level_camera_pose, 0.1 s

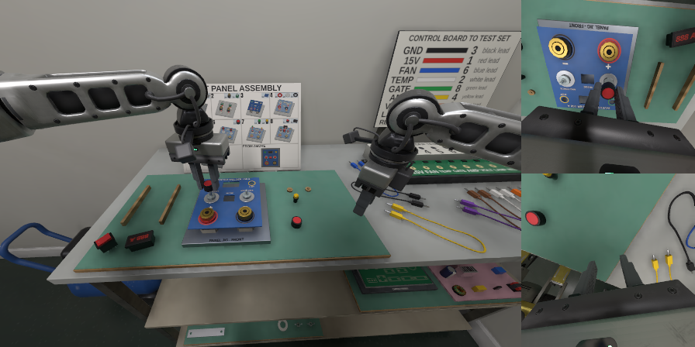R 239 297 278, 0 100 0, 73 0 68, 42. L -124 268 314, 0 100 0, -99 0 12, 25. Base. Camera 376, 0 60 80, 100 0 0
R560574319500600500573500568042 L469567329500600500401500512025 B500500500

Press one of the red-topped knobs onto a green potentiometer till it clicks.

L469568329500600500401500511016
